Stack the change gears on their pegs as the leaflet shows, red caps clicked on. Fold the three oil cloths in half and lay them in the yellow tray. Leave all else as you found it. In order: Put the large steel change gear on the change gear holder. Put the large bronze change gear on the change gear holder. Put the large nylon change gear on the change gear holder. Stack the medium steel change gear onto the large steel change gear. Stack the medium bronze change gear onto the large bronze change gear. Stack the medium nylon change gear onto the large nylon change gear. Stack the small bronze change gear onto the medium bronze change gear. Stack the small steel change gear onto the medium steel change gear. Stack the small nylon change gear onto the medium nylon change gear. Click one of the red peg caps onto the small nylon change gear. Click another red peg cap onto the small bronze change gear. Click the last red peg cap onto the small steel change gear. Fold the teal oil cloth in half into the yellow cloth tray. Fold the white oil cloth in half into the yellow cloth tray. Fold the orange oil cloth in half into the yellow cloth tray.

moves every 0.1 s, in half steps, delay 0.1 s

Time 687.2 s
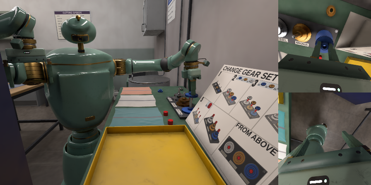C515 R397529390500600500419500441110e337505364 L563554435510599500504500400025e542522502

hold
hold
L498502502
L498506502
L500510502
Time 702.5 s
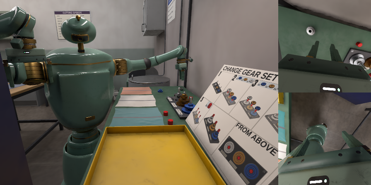C515 R397529390500600500419500441110e337505364 L583557551510600500504499400038e510526568

L513540561e496522502
L512548545
L509554535
L507552530
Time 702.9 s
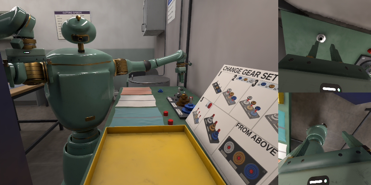C515 R397529390500600500419500441110e337505364 L585567562510600500504500400038e509530568

L504532518
hold
L500500500
hold
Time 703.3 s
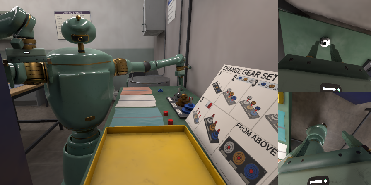C515 R397529390500600500419500441110e337505364 L586571564510599500504500400038e509532569

L500502500
L500512500
L500524500
L500528500
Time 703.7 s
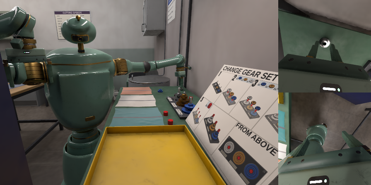C515 R397529390500600500419500441110e337505364 L586574564510599500504500400038e509532569

L500526498e498514500
L500520498
L500512500
L500506500
